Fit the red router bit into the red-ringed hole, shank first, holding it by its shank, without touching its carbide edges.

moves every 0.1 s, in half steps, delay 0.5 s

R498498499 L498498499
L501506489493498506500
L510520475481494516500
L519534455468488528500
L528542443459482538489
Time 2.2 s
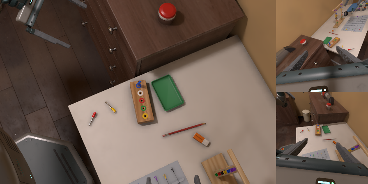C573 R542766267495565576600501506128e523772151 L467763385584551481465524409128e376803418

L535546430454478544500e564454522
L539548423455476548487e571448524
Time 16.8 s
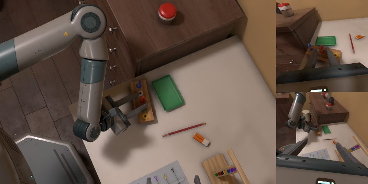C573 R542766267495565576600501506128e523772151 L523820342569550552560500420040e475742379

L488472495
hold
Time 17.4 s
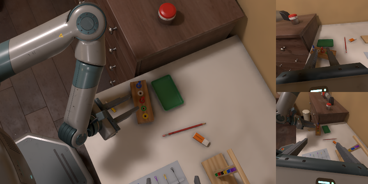C573 R542766267495565576600501506128e523772151 L514804335569550552560500420040e477724369

hold
hold
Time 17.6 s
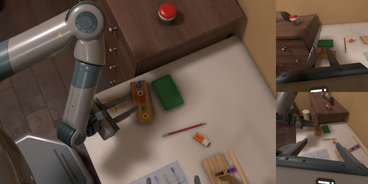C573 R542766267495565576600501506128e524772151 L514803335569550552560500420040e477723369

hold
hold
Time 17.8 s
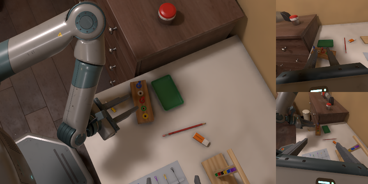C573 R542766267495565576600501506128e524772151 L514803335569550552560500420040e477723369

hold
hold
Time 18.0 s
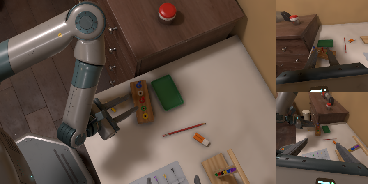C573 R542766267495565576600501506128e524772151 L514803335569550552560500420040e477723369

hold
hold
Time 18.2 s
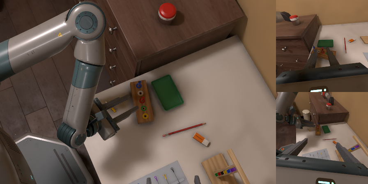C573 R542766267495565576600501506128e524772151 L514803335569550552560500420040e477723369

hold
